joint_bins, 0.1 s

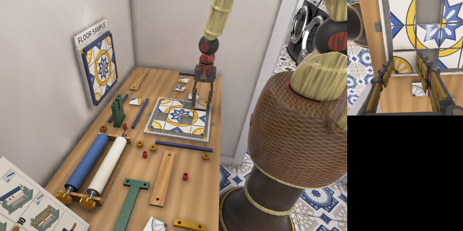R joints 10 18 43 107 1 12 69, 437 -74 58, -1 0 -100, 99 17 0, 54. Torso joints 369. Base. Camera 283 793 646, 25 -75 -62, -94 -34 3

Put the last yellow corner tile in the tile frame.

128 131 129 126 128 126 128 87 128 128 128 128
